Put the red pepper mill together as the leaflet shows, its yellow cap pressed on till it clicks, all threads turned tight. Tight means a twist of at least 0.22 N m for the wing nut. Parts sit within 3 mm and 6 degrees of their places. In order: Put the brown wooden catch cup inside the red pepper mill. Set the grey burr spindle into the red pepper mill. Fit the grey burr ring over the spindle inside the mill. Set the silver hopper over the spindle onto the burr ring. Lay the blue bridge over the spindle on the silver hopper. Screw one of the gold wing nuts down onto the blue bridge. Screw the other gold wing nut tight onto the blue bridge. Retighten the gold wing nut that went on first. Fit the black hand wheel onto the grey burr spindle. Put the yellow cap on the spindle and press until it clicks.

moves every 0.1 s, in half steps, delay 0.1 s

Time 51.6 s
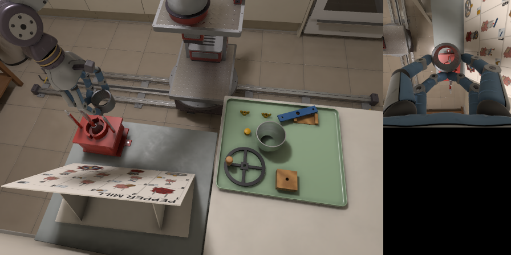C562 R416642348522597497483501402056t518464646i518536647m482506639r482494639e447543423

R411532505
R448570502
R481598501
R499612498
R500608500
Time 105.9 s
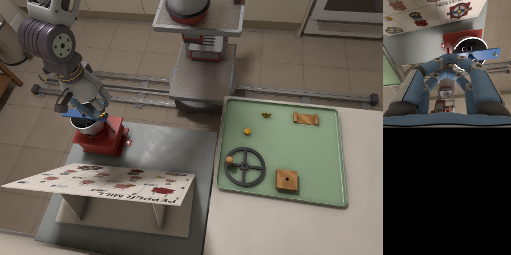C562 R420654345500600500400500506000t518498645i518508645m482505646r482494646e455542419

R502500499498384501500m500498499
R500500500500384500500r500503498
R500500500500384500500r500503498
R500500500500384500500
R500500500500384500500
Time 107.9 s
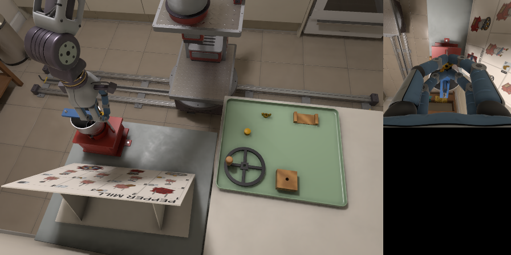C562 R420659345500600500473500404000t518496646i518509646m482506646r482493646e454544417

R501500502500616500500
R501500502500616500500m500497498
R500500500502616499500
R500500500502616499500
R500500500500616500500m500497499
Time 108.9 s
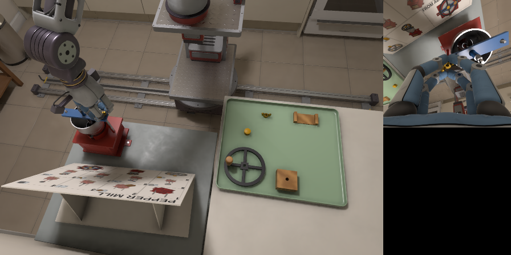C562 R421659345500600500429500570000t518496646i518509646m482506646r482493646e454544418

R500496500502606499500r500503499
R500482500500554500500
R502468499500492500500
R501472502500436500500
R500490500500404500500
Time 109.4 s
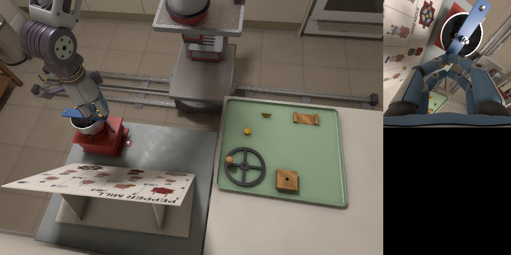C562 R421654345500600500449500586000t518496646i518509646m482506646r482493646e455542419

R500500500498388501500
R500502500498386501500
R500500500499386503500
R499500498501386502500m500497499
R500500500500386500500
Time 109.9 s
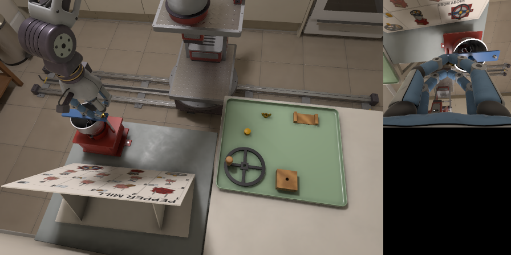C562 R421654345500600500400500502000t518496646i518509646m482506646r482493646e455542419

R500500500500386500500
R500500500498386501500
R500500500498386501500
R500500500500386500500
R500500500501384502500
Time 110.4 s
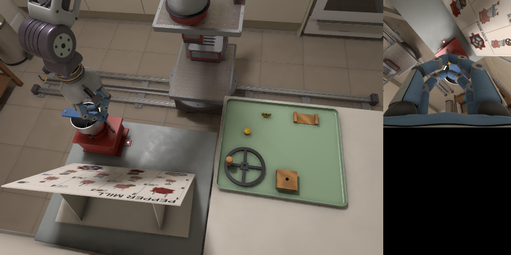C562 R421654345500600500447500415000t518496646i518509646m482506646r482493646e455542419

R500500500501384502500m500496499r500504499
R500500500498386501500
R500500500500386500500
R500500500500394500500
R500500500500432500500r500504498
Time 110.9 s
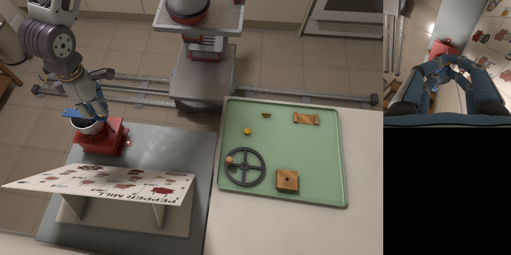C562 R421654345500600500544500410000t518496646i518509646m482506646r482493646e455542419

R500500500500474500500
hold
hold
R500518500500510500500
R498534501500528500500
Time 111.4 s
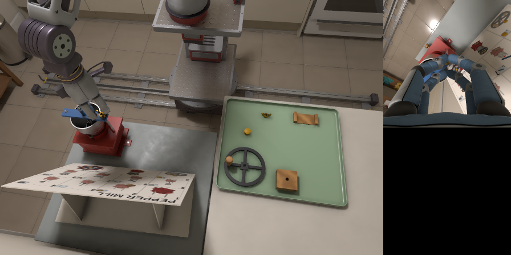C562 R421655345500600500552500415000t518496646i518509646m482506646r482493646e455543419

R500530500500562500500
R500510500500596500500
R500500500500612500500m500497498
R500500500500616500500
R500500500499616498500
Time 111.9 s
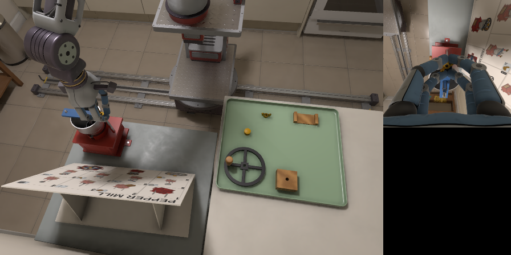C562 R420659345499600500475500403000t518496646i518509646m482506646r482494646e454544417

R500500500501616497500r500503499
R501500502501616497500
R502502499500616500500
R500500500500616500500
R500500500502616499500
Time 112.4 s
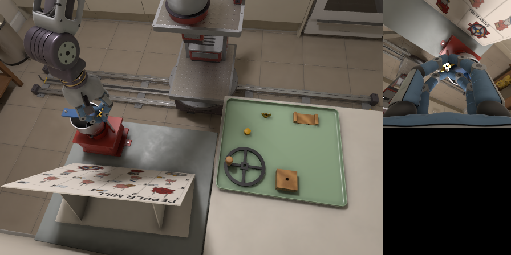C562 R420659345500600500404500473000t518496646i518509646m482507646r482494646e454544417

R500500500502616499500
R502500499500616500500
R500500500500616500500
R500500500500616500500
R500500500500616500500
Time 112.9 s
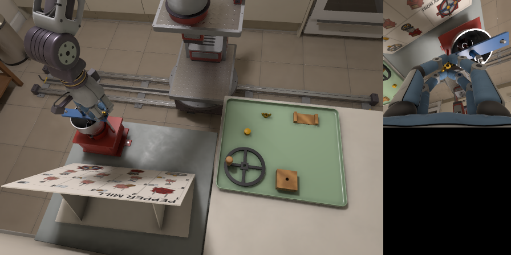C562 R420659345500600500429500570000t518496646i518509646m482507646r482494646e454544417

R500496500500606500500
R500482500499554498500
R502468499500492500500
R501474502500436500500
R500490500500404500500
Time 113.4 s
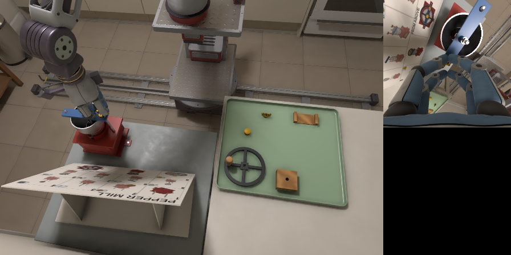C562 R421654345500600500449500586000t518496646i518509646m482507646r482494646e455542419

R498500501500390500500
R500500500499386503500
R500500500499384503500
R502500499500386500500
R500502500500386500500
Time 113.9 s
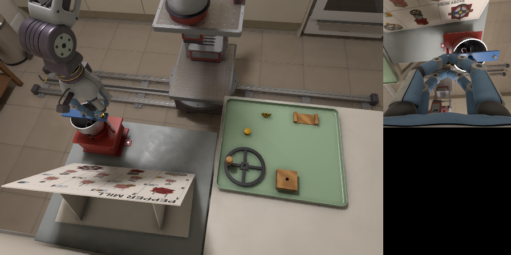C562 R421654345500600500400500501000t518496646i518509646m482507646r482494646e455542419

R500500500500386500500
R500498500498386501500
R499500498500386500500
R500500500500386500500
R500502500500386500500
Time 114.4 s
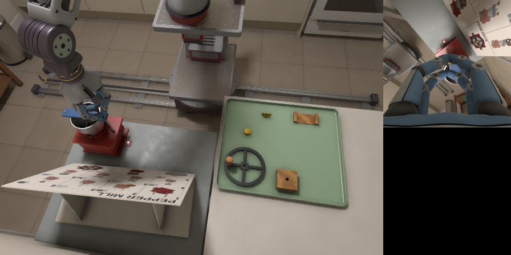C562 R421654345500600500439500421000t518496646i518509646m482507646r482494646e455542419

R500500500498386501500
R500500500498384501500
R500500500499384503500
R500502500499396503500m500497499
R500518500
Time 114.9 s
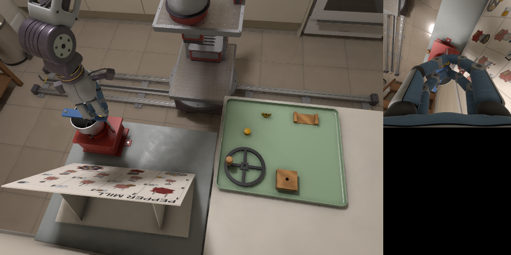C562 R421654345500600500544500410000t518496646i518509646m482507646r482494646e455542419

R500532500502500499500
R500528500502556499500
R500510500500594500500
R501500502500612500500
R500502500499616498500
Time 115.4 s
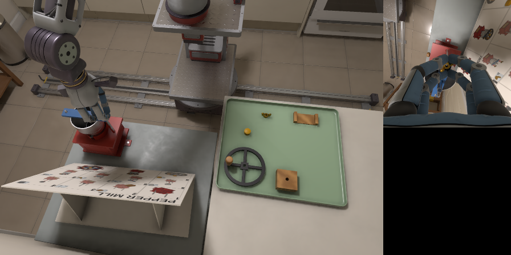C562 R421659345500600500496500400000t518496646i518509646m482507646r482494646e454544417

R500500500499616498500r500502499
R500500500501616497500
R501500502502616499500
R500500500500616500500
R502500499500616500500
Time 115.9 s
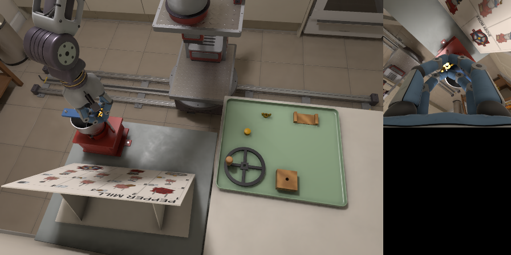C562 R420659345500600500411500454000t518496646i518509646m482507646r482494646e454544417

R500500500500616500500
R500500500500616500500
R500500500499616498500
R502500499499616498500
R500500500502616499500
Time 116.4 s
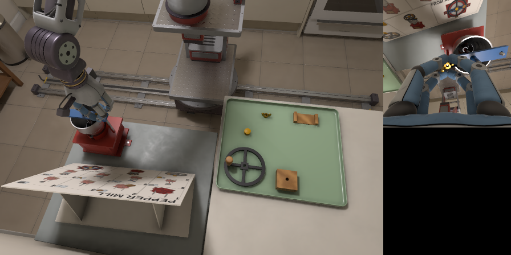C562 R420659345500600499415500553000t518496646i518509646m482507646r482494646e454544418

R500500500502616499500
R500500500500608500500
R500500500500570500500
R500500500500528500500
hold
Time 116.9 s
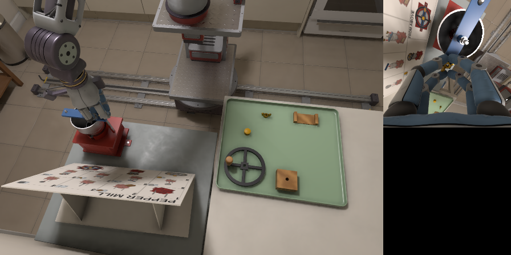C562 R420659345500600500473500596000t518496646i518509646m482507646r482494646e454544417

hold
R501482502500484500500
R501466502500464500500
R500472500500432500500
R500492500500404500500
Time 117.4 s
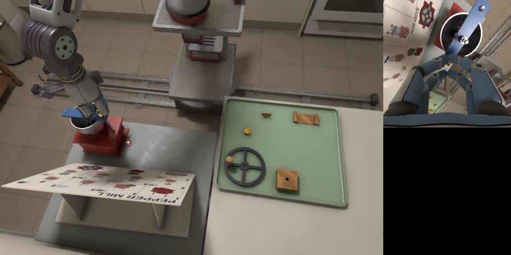C562 R421654346500600500449500586000t518496646i518509646m482507646r482494646e455542419

R500500500500388500500
R500500500498386501500
R499500498498386501500
R500500500501386502500m500496499
R500500500501386502500
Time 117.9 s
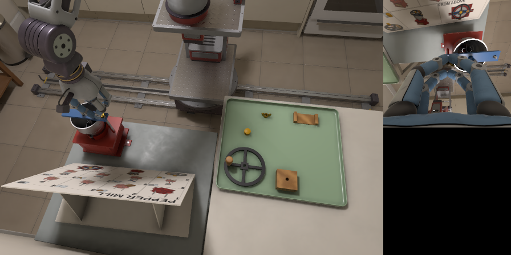C562 R420654346500600500400500502000t518496646i518509646m482507646r482493646e455542419

R500500500500386500500
R500500500500386500500
R500500500498386501500
R500500500498384501500
R500500500500386500500
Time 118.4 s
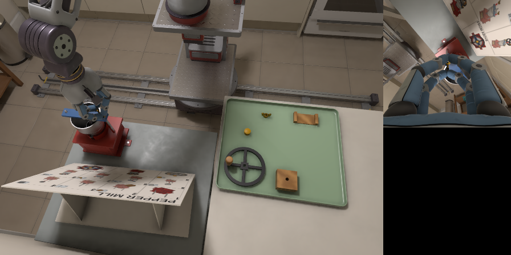C562 R421654345500600500439500421000t518496646i518509646m482506646r482493646e455542419

R500502500500386500500
R500500500500386500500
R500498500499386503500
R500504500499394503500
R500518500500442500500
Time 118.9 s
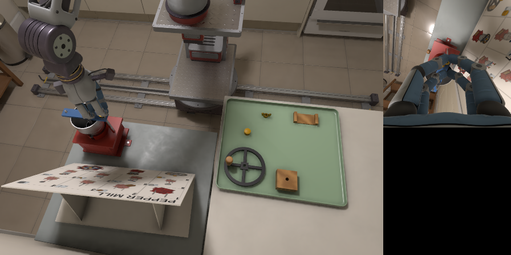C562 R421654345499600500544500410000t518496646i518509646m482506646r482493646e455542419

R500534500500500500500
R500528500500558500500
R500510500500594500500
R500500500501612497500
R501500502501616497500
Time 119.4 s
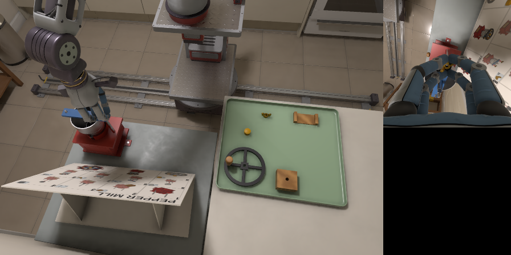C562 R421659345500600500496500400000t518496646i518509646m482506646r482493646e454544417

R500500500500616500500
R500500500500616500500
R500500500500616500500
R500500500501616497500
R500500500501616497500
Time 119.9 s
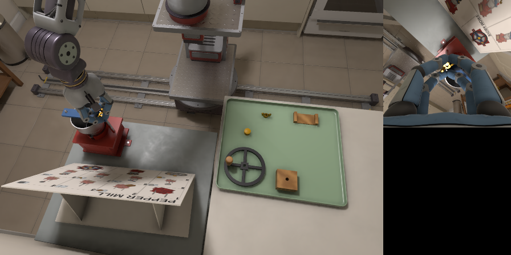C562 R420659345500600500411500454000t518496646i518509646m482506646r482493646e454544417

R500500500500616500500
R502500499500616500500
R500500500500616500500
R500500500500616500500
R500500500502616499500
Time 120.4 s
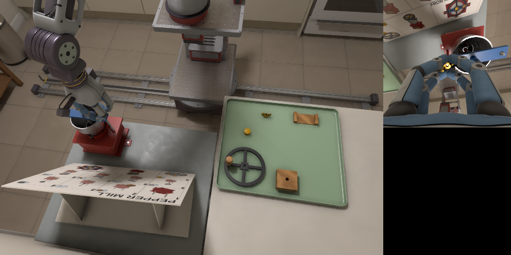C562 R420659345500600500415500553000t518496646i518509646m482506646r482493646e454544417

R500500500501616497500
R500496500500606500500
R501480502500554500500
R503468501500492500500
R500474500500438500500
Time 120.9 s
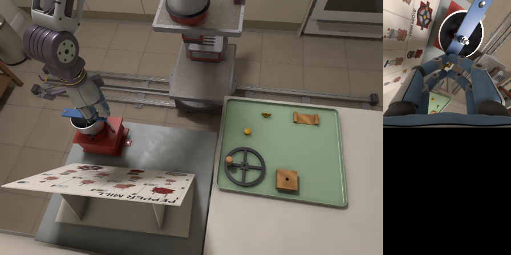C562 R421655346500600500461500592000t518496646i518509646m482506646r482493646e455543419

R500490500500404500500
R500500500500388500500
R500500500498386501500
R499500498498386501500
R500500500498386501500
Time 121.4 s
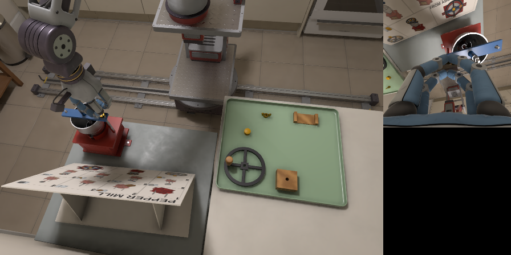C562 R421654345500600500402500522000t518496646i518509646m482506646r482493646e455542419

R500500500499386503500
R500500500501386502500
R500500500500386500500
R500502500500386500500
R500500500498386501500
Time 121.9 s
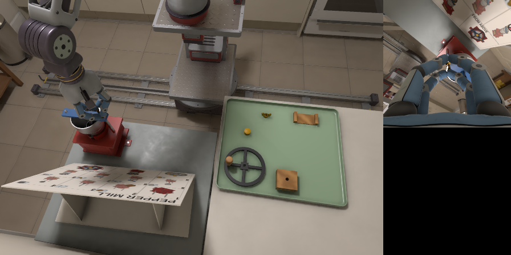C562 R421654345500600500424500435000t518496646i518509646m482506646r482493646e455542419

R500500500498384501500
R500500500500384500500
R500500500501386502500
R500500500501386502500
R500498500498394501500
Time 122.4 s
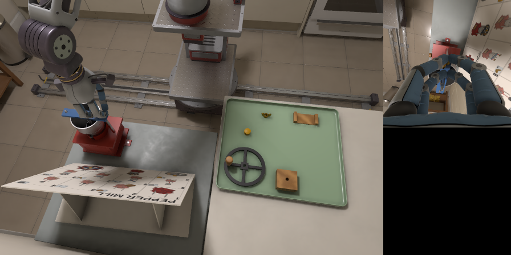C562 R421654346500600500527500404000t518496646i518509646m482506646r482493646e455542419

R500500500500432500500
R500500500500472500500
hold
hold
R498520501500512500500r500504498
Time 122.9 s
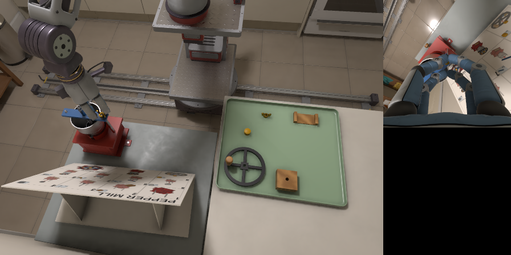C562 R421654345500600500555500417000t518496646i518509646m482506646r482493646e455542419

R498536501500530500500
R500530500500564500500
R500508500500594500500
R500500500502612499500r500503499
R500500500501616497500
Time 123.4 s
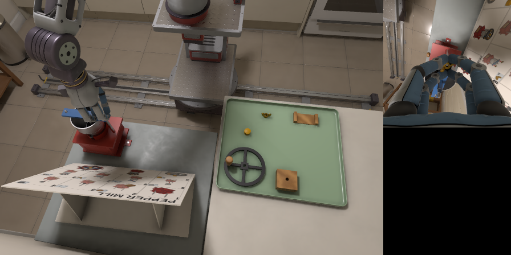C562 R420659345500600500496500400000t518496646i518509646m482506646r482493646e454544417

R500500500499616498500
R501500502500616500500
R500500500502616499500
R500500500502616499500
R500500500500616500500
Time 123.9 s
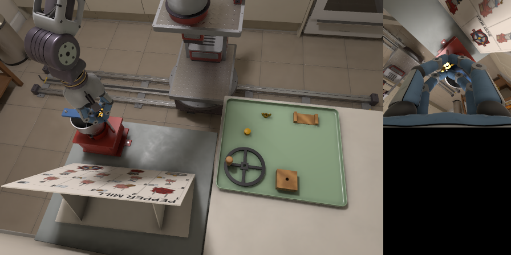C562 R420659346500600500411500454000t518496646i518509646m482506646r482493646e454544417

R503500501500616500500
R500500500500616500500
R500500500500616500500
R500500500500616500500
R500500500499616498500
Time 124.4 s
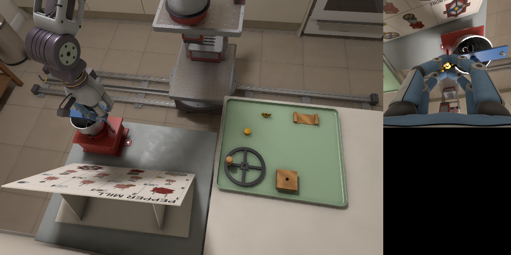C562 R420659346499600500415500553000t518496646i518509646m482506646r482493646e454544417

R500500500499616498500
R500496500502606499500
R500482500502554499500
R500468500500492500500
R501472502498438501500
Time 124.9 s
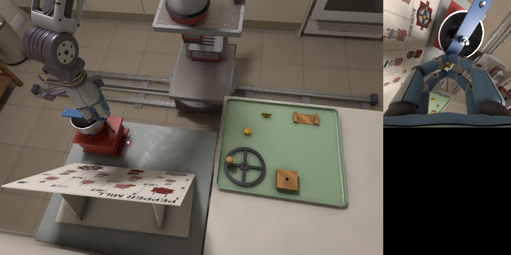C562 R420656346500600500461500592000t518496646i518509646m482506646r482493646e455543419

R502490499500404500500
R500500500500388500500
R500502500498386501500
R500500500498386501500
R500500500501386502500
